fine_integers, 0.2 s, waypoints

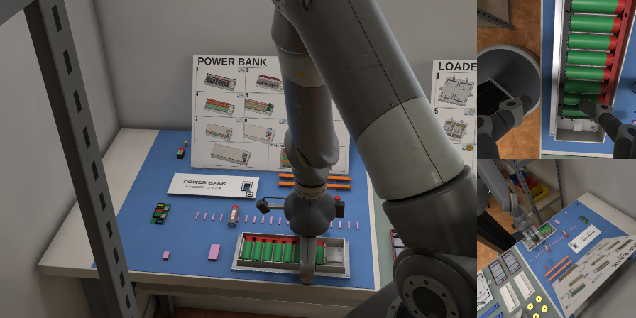R 427 -118 44, -1 2 -100, 70 -72 -2, 66, tips 0 -47 174, 30 123 158, 0 42 176, -30 125 157. Base. Camera -150 449 860, 67 -47 -57, -60 -79 -5
42747,-11782,4430,-28933,-11780,37,6628,0,-4715,17421,3034,12349,15815,0,4243,17604,-3034,12483,15657,0,0,0

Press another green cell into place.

40881,-13330,5514,-28467,-11638,382,7336,0,-4755,17424,3034,12500,15739,0,4772,17730,-3034,12362,15782,-51,0,-1
